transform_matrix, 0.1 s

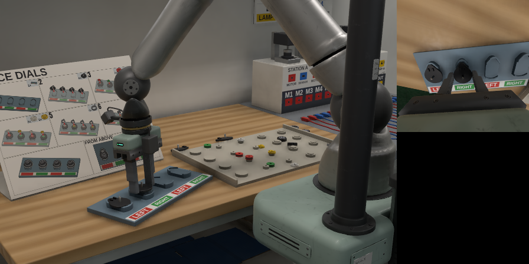R 377 299 40, -7 -3 -100, 35 -94 0, 44. Base. Camera -608 863 507, 77 -56 -29, -59 -81 0
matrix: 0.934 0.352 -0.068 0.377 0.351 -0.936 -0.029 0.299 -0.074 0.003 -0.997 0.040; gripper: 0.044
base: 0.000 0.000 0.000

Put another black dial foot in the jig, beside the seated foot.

matrix: 0.934 0.352 -0.068 0.377 0.350 -0.936 -0.030 0.299 -0.074 0.004 -0.997 0.037; gripper: 0.035
